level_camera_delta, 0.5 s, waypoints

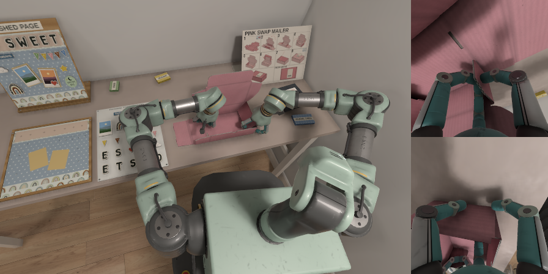R 279 795 561, -11 98 17, -26 14 -96, 55, tips 0 -36 143, 29 16 142, -34 17 141. L 49 790 576, -7 96 29, -96 1 -27, 0, tips 0 9 131, 4 -6 132, -6 -6 132. Base. Camera 822, 6 85 52, 100 -7 0

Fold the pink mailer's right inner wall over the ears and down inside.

R501508501500500499496t500500500i500500500m506500500 L497515496498499500510t500483489i482514480m520514479 B500500500
